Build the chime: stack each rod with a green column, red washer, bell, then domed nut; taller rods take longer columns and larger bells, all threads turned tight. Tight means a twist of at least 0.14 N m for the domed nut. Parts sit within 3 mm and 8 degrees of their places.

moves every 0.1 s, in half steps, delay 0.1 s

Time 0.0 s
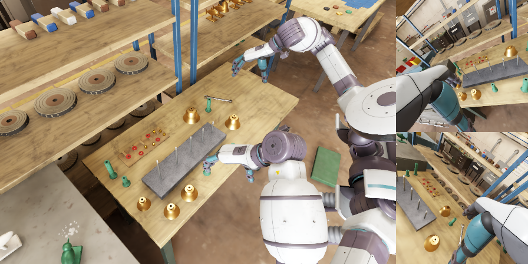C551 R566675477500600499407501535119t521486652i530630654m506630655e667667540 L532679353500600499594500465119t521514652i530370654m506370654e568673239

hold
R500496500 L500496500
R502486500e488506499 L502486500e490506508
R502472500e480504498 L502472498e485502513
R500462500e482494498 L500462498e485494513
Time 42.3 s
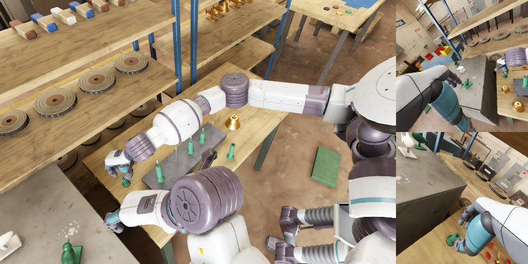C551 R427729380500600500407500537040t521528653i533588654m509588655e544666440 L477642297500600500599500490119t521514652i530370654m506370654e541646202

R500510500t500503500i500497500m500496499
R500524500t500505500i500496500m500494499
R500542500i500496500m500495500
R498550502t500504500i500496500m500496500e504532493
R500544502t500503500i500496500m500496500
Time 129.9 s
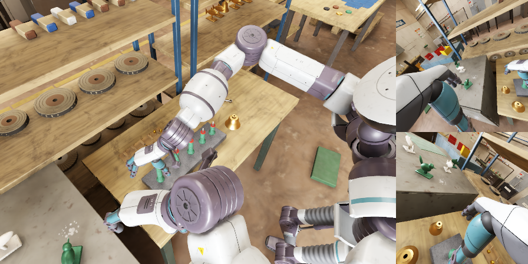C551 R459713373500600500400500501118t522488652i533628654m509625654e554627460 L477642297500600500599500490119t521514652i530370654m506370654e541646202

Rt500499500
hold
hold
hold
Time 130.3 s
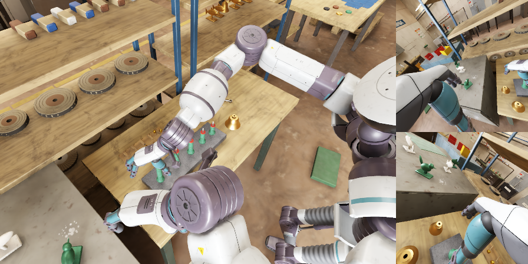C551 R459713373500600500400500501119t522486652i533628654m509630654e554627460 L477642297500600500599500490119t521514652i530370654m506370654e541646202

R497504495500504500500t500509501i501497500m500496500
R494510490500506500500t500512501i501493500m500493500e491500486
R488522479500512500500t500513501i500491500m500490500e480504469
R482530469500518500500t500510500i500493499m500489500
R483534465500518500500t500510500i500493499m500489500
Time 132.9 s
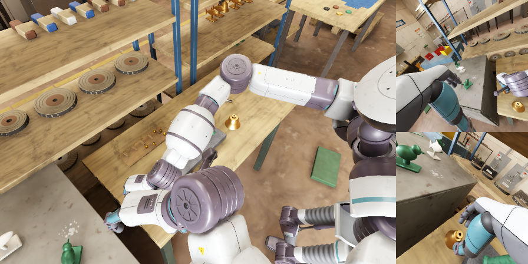C551 R449735356500600500407500536052t522522653i533594655m509594654e540641433 L478642297500600500599500490119t521514652i530370654m506370654e541646202

R500528500i500495500m500495500
R500512500t500504500i500495500m500495500
Rt500504500i500495500m500495500
Rt500504500i500495500m500495500
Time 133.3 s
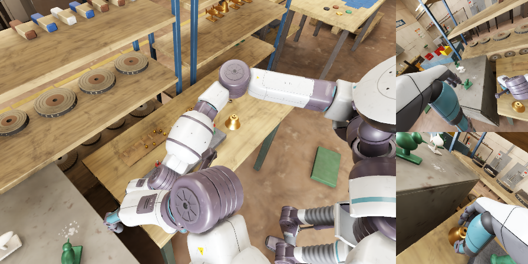C551 R449742356500600500407500536042t521525653i533588655m509588654e539646432 L477642297500600500599500490119t521514652i530370654m506370654e541646202

Rt500504500i500495500m500495500
Rt500504500i500495500m500495500
Rt501500500i500495500m501500500
Rt500504499i500499499m500499499
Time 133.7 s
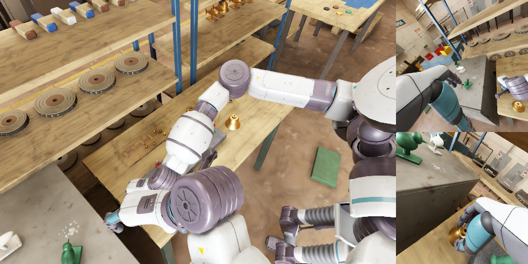C551 R449741356500600500407500536033t521529654i534582655m509582655e539646432 L477642297500600500599500490119t521514652i530370654m506370654e541646202

Rt501511498i499497499m500496498
Rt501514497i499496498m499494498
hold
Ri500494498m500493498
R500500500m500493498
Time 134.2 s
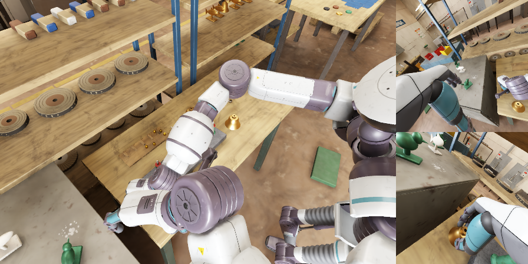C551 R449742356500600500407500536030t522531653i533582654m509582654e539646432 L477642297500600500599500490119t521514652i530370654m506370654e541646202

R500498500t501512497i499494499
R500490500t500513497
R502476500
R502450500t500514497i499493498m500492497
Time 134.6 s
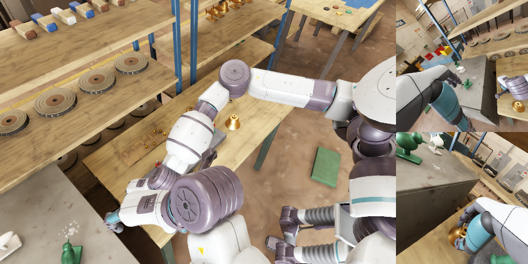C551 R449741356500600500407500536030t522532653i534581654m509582654e539645432 L477642297500600500599500490119t521514652i530370654m506370654e541646202

R503428503t501516497i499492498m500491497
R506406508t501516496
R511398515
R516394520
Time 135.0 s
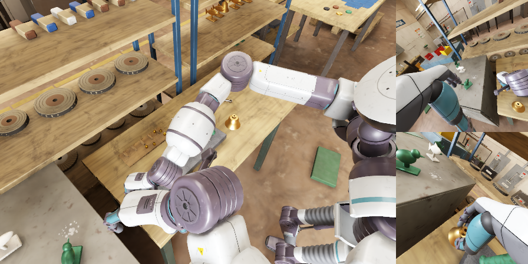C551 R450727356500600500407500536029t522532653i534581654m509582654e541637435 L477642297500600500599500490119t521514652i530370654m506370654e541646202

R522396530
R530400540500500498500
R538408550e537436553 Le500500498
R548420558
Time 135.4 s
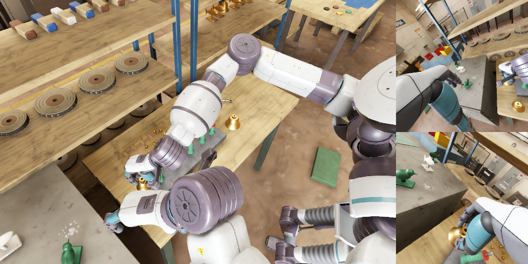C551 R454706362500600500407500536029t522532653i534581654m509582655e546624444 L477642297500600500599500490119t521514652i530370654m506370654e541646202

R554430568
R561444577
R564460582
R567474585
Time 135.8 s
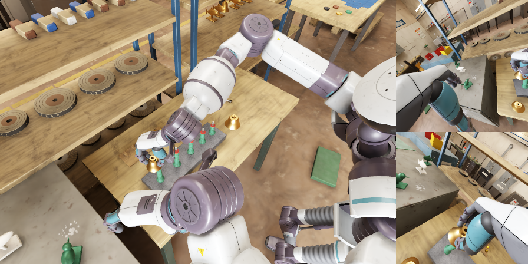C551 R465691375499600500407499536029t522532653i534581654m509582655e557614459 L477642297500600500599500490119t521514652i530370654m506370654e541646202

R567484585e570486579
R566494582e572490574 Le497506503
R562500578e569494567
R553506565
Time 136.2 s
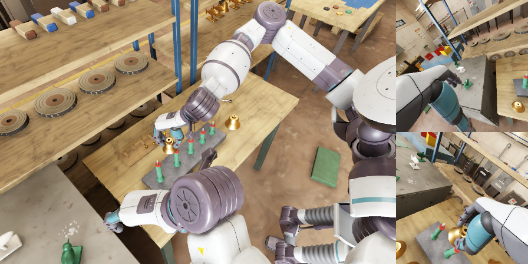C551 R480687393499600500407499536029t522532653i534581654m509582655e572611475 L477642297500600500599500490119t521514652i530370654m506370654e541646202

R543506555
R545510555
R551510563
R561512575
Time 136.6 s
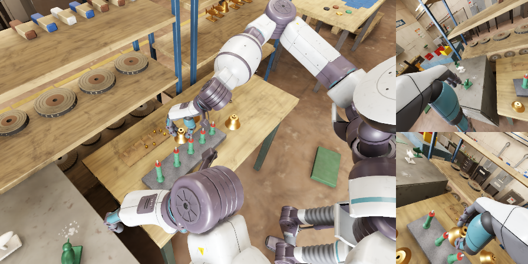C551 R490689405500600500407500536029t522532653i534581654m509582655e584613487 L477642297500600500599500490119t521514652i530370654m506370654e541646202

R566516582e589516559
R569520585e596518556
R567522583500502498500e598526555
R566526582e603530552
